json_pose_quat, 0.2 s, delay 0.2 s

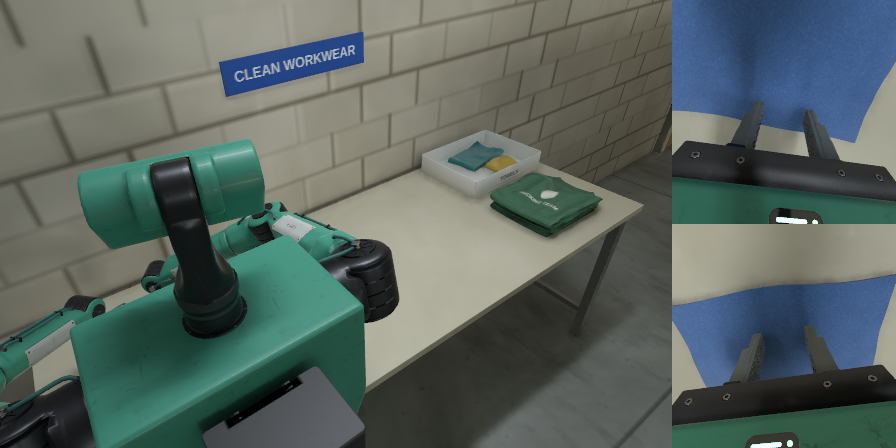R 658 11 45, 0 2 -100, -100 -2 0, 46. L 648 192 45, -1 0 -100, -100 -2 1, 46. Base. Camera -358 76 1025, 69 -44 -58, -57 -82 -5
{"right": {"position": [0.658, 0.011, 0.045], "rotation": [0.006, -0.714, 0.700, 0.007], "gripper": 0.046}, "left": {"position": [0.648, 0.192, 0.045], "rotation": [0.003, 0.715, -0.699, -0.004], "gripper": 0.046}, "base": [0.000, 0.000, 0.000]}

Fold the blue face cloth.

{"right": {"position": [0.664, 0.005, 0.031], "rotation": [0.005, -0.701, 0.713, 0.007]}, "left": {"position": [0.663, 0.187, 0.030], "rotation": [0.003, 0.706, -0.708, -0.003]}}
